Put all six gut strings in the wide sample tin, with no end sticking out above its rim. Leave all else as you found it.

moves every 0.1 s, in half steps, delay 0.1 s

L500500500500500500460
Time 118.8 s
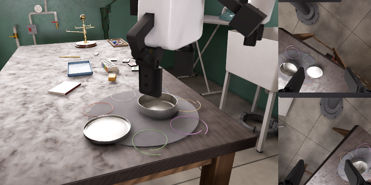C525 R586538417500600500441500419089e692465409 L511532325500600500441500419089e613472294

L498504515499510498460
L493512538497526495460
L487520562494544494460
L483526579491556494460e412480472
L483522593490562495477e417494502
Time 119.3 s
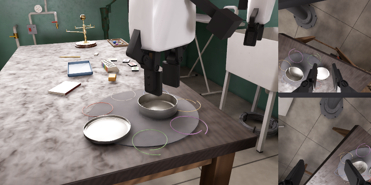C525 R586538417500600500441500419089e692465409 L509535334503600497425500433030e606469291

L483520600491566496500e441520556
L483524605491570496500e465542595
L483534605488570496500e469554602
L478534601487570499500e467558591
L482534603488570500500e467560579
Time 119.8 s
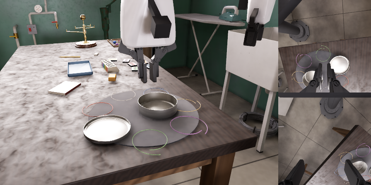C525 R586538417500600500441500419089e693465409 L504541359502599485401500486012e591475305

L484534602488570500500e469560567
L483534600488570503500e467562561
L484534602489570505500e469562552
L484532602490570506500
L481532599491570508500
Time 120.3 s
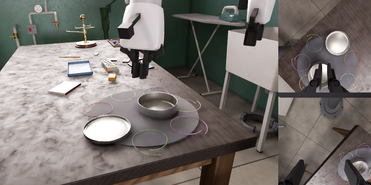C525 R586538417500600500441500419089e692465409 L500549384489597477411500546012e582491322

L484534599490570511500
L483532598493568511500
L483532600493570511500
L480534597494570513500
L484536595498570515500
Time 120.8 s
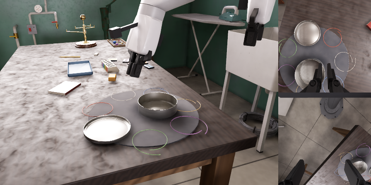C525 R586538417500600500441500419089e692465409 L495557409468593483454501589012e575508331

L485536597502570515500
L484538595503568517500
L482546592503568517500e497524507
L483556582502568515500
L484558564502562511500
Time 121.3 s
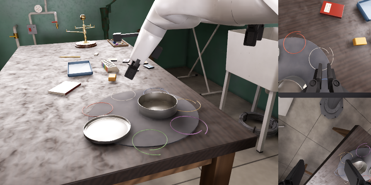C525 R586538417500600500441500419089e692465409 L491568434452587510518499598012e572519334

L491556546501550509500
L494540528501534506500
L497520511
hold
hold
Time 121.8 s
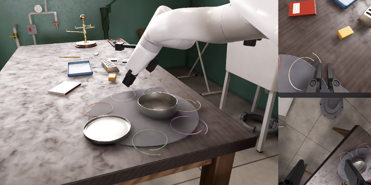C525 R586538417500600500441500419089e692465409 L489577440453585522543501590012e571522335

hold
hold
hold
L499500498500502500500
L498504497
L496508493500502500500
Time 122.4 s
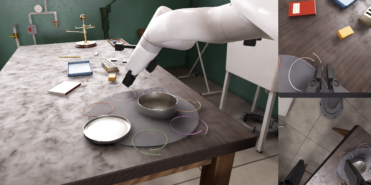C525 R586538417500600500441500419089e692465409 L489577440453585522544500590012e572521335

L497510495
L497510499
L498510501
L500514500
L499512498
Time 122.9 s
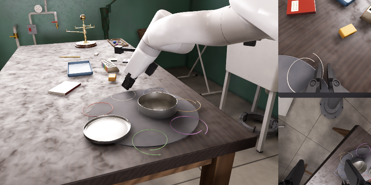C525 R586538417500600500441500419089e692465409 L489580439453585523544500590012e572521335

L500514500
L500514500
L500500500
hold
hold
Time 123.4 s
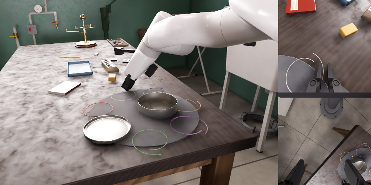C525 R586538417500600500441500419089e692465409 L489581439453585523544500590012e572521335

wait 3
L500502500
L500504500500502500488
hold
L499504498500500500500
hold
L499498498
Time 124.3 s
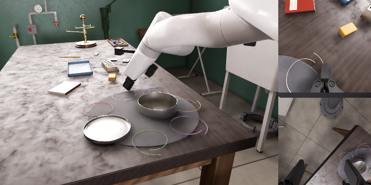C525 R586538417500600500441500419089e692465409 L489581440453585523544500590000e572521335

L498480497
L497456495499502498500
L494424490501514497500
L491412482500526496500
L482416467498534497500
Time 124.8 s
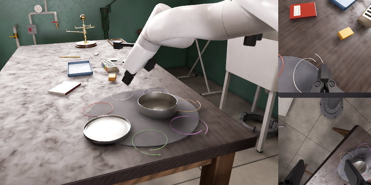C525 R586538417500600500441500419089e692465409 L488573438455586525548500588000e572517334

L482424457498538497500
L486438436498538497500
L494454419498538497500e518410446
L508482408496538498500e523416443
L521498409496538498500e525426442
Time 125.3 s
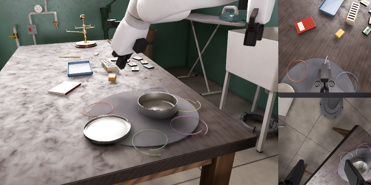C525 R586538417500600500441500419089e692465409 L484555424466587536573500569000e573495323

L523504408496536498500e521438442
L528506417496536498500e519448448
L544506438496534498500
L563506458496534498500
L572504483496532498500
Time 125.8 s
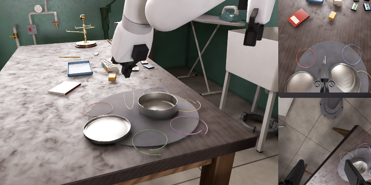C525 R586538417500600500441500419089e692465409 L492556403480588542591500542000e579480309

L573506499496530498500
L560508510496524498500e517492494
L545506507497518499500
L521504503
hold
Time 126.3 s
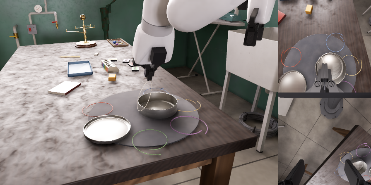C525 R586538417500600500441500419089e692465409 L508557402491589544598500519000e584475303

L501500502499500498500
hold
hold
hold
L521506503
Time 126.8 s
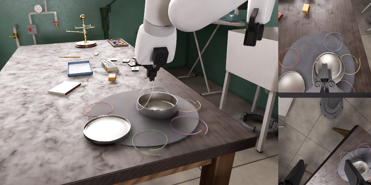C525 R586538417500600500441500419089e692465409 L509557402492590543598500518000e584475303

L548514505
L573524511
L574532508
L555540506
L533548503
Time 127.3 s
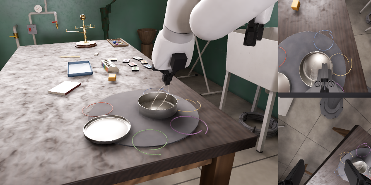C525 R586538417500600500441500419089e692465409 L523563404492590544598500518000e588474302

L510552501
L499550498
L487538499
L486532497
L494520499
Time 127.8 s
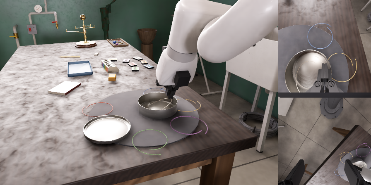C525 R586538417500600500441500419089e692465409 L523575404492590543598500518000e588477307

L497508499
hold
hold
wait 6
L500500500500500500510
L500500500500500500508
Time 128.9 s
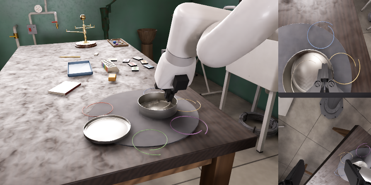C525 R586538417500600500441500419089e692465409 L523576404492590543598500519000e587477307

hold
hold
L500498500
L498480504498498501500
L496460509497492499506
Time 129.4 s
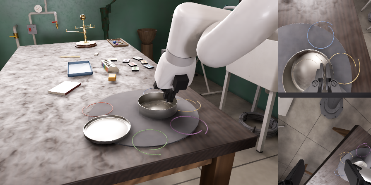C525 R586538417500600500441500419089e692465409 L522575404492590543598500519006e588477307

L498448542491476496500
L502460574481458493500
L508478603476448491500
L505494610475446490500e496600604
L497516601478448488500e466618597
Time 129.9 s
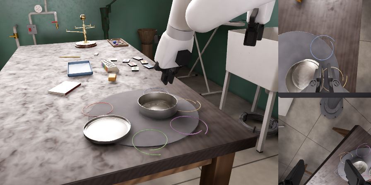C525 R586538417500600500441500419089e692465409 L522566423486596525586499551012e592489322

L497532586481452488500e439632583
L499542567486460490500
L501538544495470492500
L500524523501482494500
L501508513
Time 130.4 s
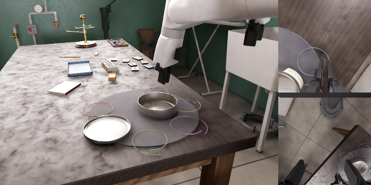C525 R586538417500600500441500419089e693465409 L522574437488599511566500575012e579514335

hold
L498498501
hold
hold
hold
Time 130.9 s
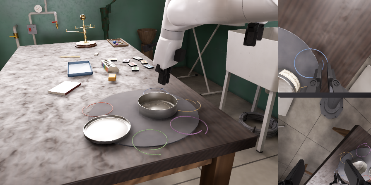C525 R586538417500600500441500419089e692465409 L522575438488599512565499576012e578516335

hold
L496518500500492500500
L494532501500486500500
L494542499
L496530500500496500500
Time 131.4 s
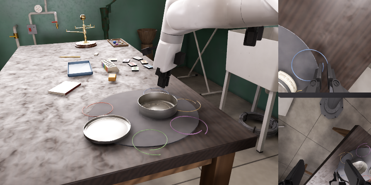C525 R586538417500600500441500419089e692465409 L521580438488599511560499580012e577519336

L501514502
hold
hold
L500504500499500498488
hold
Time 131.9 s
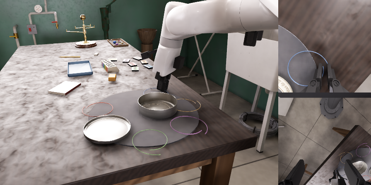C525 R586538417500600500441500419089e692465409 L521582438488599511560499580012e577520336

L500504500500500500500
hold
L501498502
L499480498
L495454496501502502500
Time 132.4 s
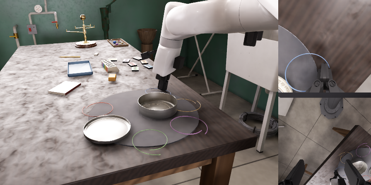C525 R586538417500600500441500419089e692465409 L521581438488599510560499580000e577520336

L489422490501512502500
L487408482500524500500
L476406470497532499500
L467404462498536501500
L449420452500536500500
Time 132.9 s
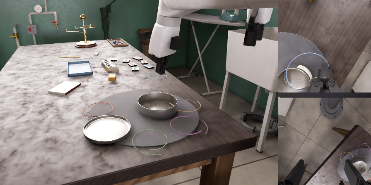C525 R586538417500600500441500419089e692465409 L517559433489599513576500566000e575510332

L431444446499536498500
L412472442497536499500
L410490446498536501500
L419506449499534498500e451500479
L431518449499530498500
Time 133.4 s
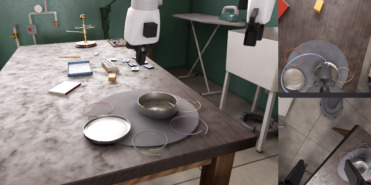C525 R586538417500600500441500419089e692465409 L497552419493599515592501539000e566506326

L453530440499528498500
L485528439500528500500
L519518439500528500500
L545512444498526501500
L570506466500526500500e554432462
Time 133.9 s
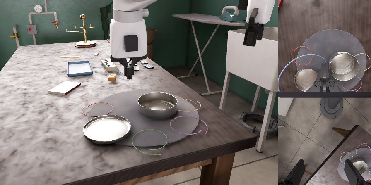C525 R586538417500600500441500419089e692465409 L495558404498599515599500515000e573492320

L577506483500526500500e544448465
L563510491498522501500e530468476
L548506498498516501500
L526500500
hold
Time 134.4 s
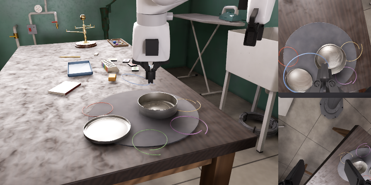C525 R586538417500600500441500419089e692465409 L509559401500599515600501499000e580483314

hold
hold
hold
hold
hold
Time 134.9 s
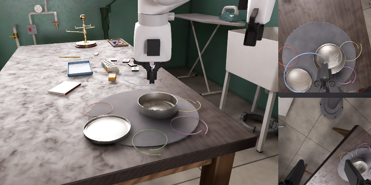C525 R586538417500600500441500419089e692465409 L509559401500599515600500499000e580483314

hold
hold
hold
hold
hold
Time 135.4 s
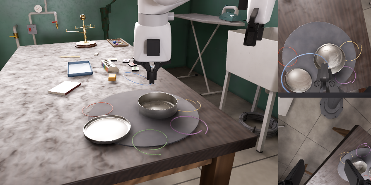C525 R586538417500600500441500419089e692465409 L509559401500599515600500499000e580483314

hold
hold
L520510502500502496500
L540520501500502493500
L559530501499500491500
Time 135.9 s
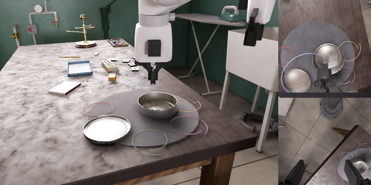C525 R586538417500600500441500419089e692465409 L511560401502599515600498498000e580483314

L561534500499498491500
L549542500499500491500
L531548500500500493500
L511546498501500494500
L503544498500500496500
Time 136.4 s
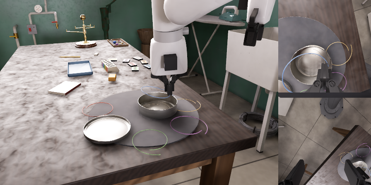C525 R586538417500600500441500419089e692465409 L522570402508599515600492499000e584482314

L498536501e489510509
L496530500
L497518499
hold
hold
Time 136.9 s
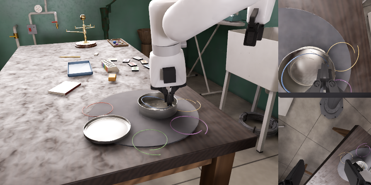C525 R586538417500600500441500419089e692465409 L523578401510598514599490499000e583484316

hold
hold
L500500500500500500510
L500500500500500500508
hold
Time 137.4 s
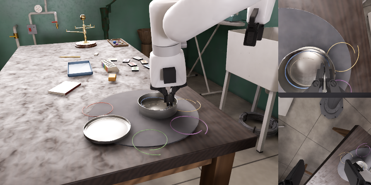C525 R586538417500600500441500419089e692465409 L523578401510598514599490499010e583484316

hold
L497488499
L497466499501500502500
L508444490496496505506
L538440470487488506500
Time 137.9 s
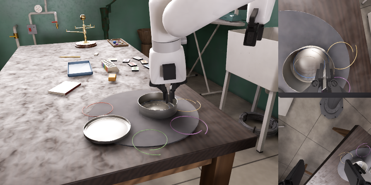C525 R586538417500600500441500419089e692465409 L522572401508599514600492500010e584482314

L567456449477480505500e541460456
L580478431473476505500e539460450
L579504427473476505500e534468456
L576528429472478504500e528480469
L563542442475480501500
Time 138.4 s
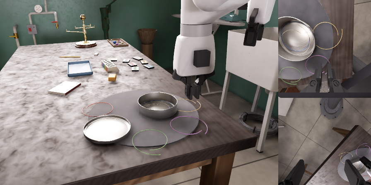C525 R586538417500600500441500419089e692465409 L539567387504600498598497518012e592475304

L543546459479482501500
L524534478487488501500
L511518491
L502506496
hold
